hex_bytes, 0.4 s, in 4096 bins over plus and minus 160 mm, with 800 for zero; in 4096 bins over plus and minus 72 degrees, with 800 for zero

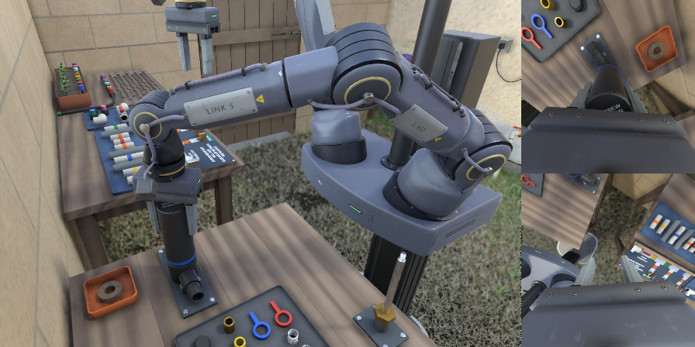R -145 174 758, 0 100 0, -88 0 47, 48. L -163 411 482, 0 100 0, -99 0 14, 58. Base. Camera 556, 0 52 85, 100 0 0

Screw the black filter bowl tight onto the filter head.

8008008008008008008DD7FC80380680380BD39911800800800
